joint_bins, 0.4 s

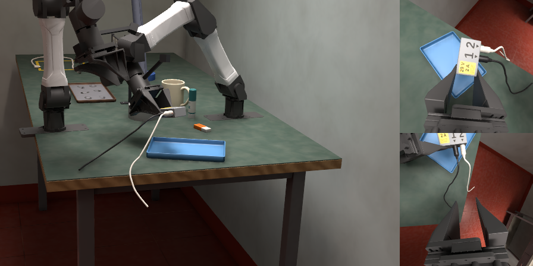R joints 6 -4 94 67 76 75, 375 -182 1017, 36 29 -89, 83 34 45, 40. L joints 73 35 82 65 139 -88, 330 -45 912, 71 24 -66, 32 -95 -1, 39. Camera 1860 -604 1352, -88 38 -29, 39 92 4

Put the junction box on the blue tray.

115 126 124 133 127 110 135 113 128 125 138 83 137 100
